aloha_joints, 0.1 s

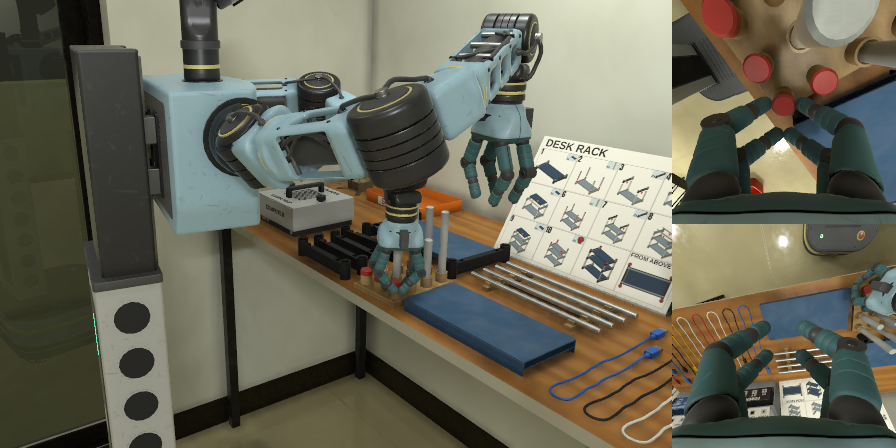R joints 130 76 -108 109 106 -107 -56, 402 -360 1060, 0 0 -100, 0 100 0, 26, tips 19 -21 131, 19 21 131, -19 21 131, -19 -21 131. L joints 96 -14 -111 76 -78 70 66, 370 -141 824, -2 1 -100, 94 -35 -2, 23, tips 19 19 130, 19 -20 131, -19 -8 127, -19 7 127. Torso joints 643. Base. Camera -189 -1064 1297, 40 86 -31, 91 -42 1
[1.669, -0.246, -1.944, 1.327, -1.354, 1.217, 1.155, 0.21, 0.019, 0.019, 0.130, 0.019, -0.020, 0.131, -0.019, -0.008, 0.127, -0.019, 0.007, 0.127, 2.274, 1.330, -1.878, 1.905, 1.852, -1.872, -0.978, 0.23, 0.019, -0.021, 0.131, 0.019, 0.021, 0.131, -0.019, 0.021, 0.131, -0.019, -0.021, 0.131, 0.643, 0.000, 0.000, 0.000]

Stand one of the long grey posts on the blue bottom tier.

[1.718, -0.216, -1.903, 1.366, -1.329, 1.254, 1.159, 0.33, 0.019, 0.027, 0.131, 0.019, -0.027, 0.132, -0.019, -0.021, 0.130, -0.019, 0.021, 0.130, 2.254, 1.309, -1.883, 1.947, 1.862, -1.832, -0.861, 0.24, 0.019, -0.021, 0.131, 0.019, 0.021, 0.131, -0.019, 0.021, 0.131, -0.019, -0.021, 0.131, 0.643, 0.000, 0.000, 0.000]
